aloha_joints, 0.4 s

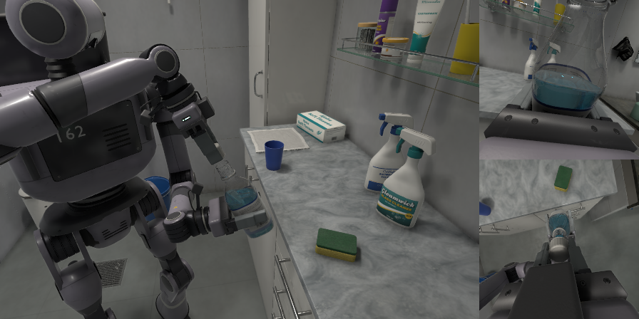R joints 107 -8 -79 77 -91 82 -145, 418 157 1127, 28 31 -91, 78 -62 3, 36. L joints 12 -1 -35 94 -95 -85 -101, 484 229 973, 61 77 21, 78 -63 4, 73. Torso joints 387. Camera 833 -166 1398, -63 61 -49, 70 71 -3
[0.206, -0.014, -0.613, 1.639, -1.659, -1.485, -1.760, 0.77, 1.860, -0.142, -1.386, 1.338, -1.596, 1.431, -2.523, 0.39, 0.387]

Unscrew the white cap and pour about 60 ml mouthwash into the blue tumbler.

[0.206, -0.015, -0.612, 1.643, -1.659, -1.484, -1.763, 0.76, 1.888, -0.127, -1.360, 1.352, -1.572, 1.459, -2.517, 0.28, 0.387]
